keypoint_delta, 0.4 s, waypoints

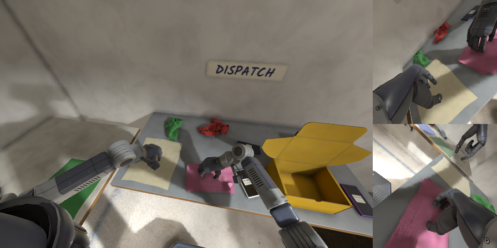R 117 666 331, -1 100 0, -99 -1 12, 45, tips 15 17 124, 21 77 125, 4 77 125, -12 77 122, -28 79 109. L -142 561 346, 0 100 0, -42 0 -91, 16, tips 15 -26 124, 15 -69 125, 7 -44 74, -10 -40 66, -21 -39 59. Base. Head 10 42. Camera 684, 0 67 74, 100 0 0

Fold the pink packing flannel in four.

R500503501491499499508499497t500505500i500495500m500495500r500495500l500495500 L499500500499501496503501504t500501501i499500500m500499499r500500500l501500500 B501500500
